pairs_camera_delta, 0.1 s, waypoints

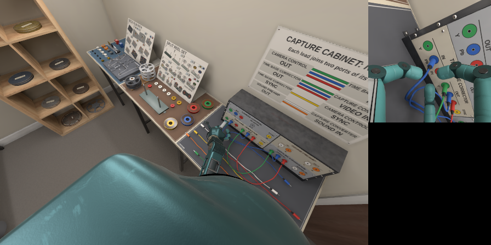R 255 25 806, 67 -42 61, 70 6 -71, 26, tips 0 -22 136, 19 11 136, -18 10 136. Base. Camera 1614, 0 -55 -84

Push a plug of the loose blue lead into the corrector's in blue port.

position x=+2 y=+1 z=+5 rotation rx=+3.4 ry=-1.0 rz=+5.3 grip=+1 thumb thumb_x=+0 thumb_y=-1 thumb_z=+0 index index_x=+0 index_y=+0 index_z=+0 middle middle_x=+0 middle_y=+0 middle_z=+0 | base forward=+0 left=+0 turn_left=+0.0
